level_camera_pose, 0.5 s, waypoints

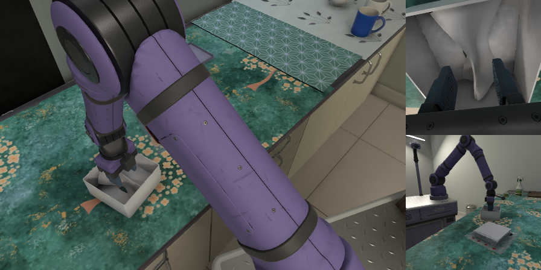R -220 703 472, 1 100 0, 51 0 86, 50. Camera 1619, 0 76 66, 100 0 0
R445676368501600500551500586050

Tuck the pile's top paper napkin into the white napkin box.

R449654364501600500551500586094
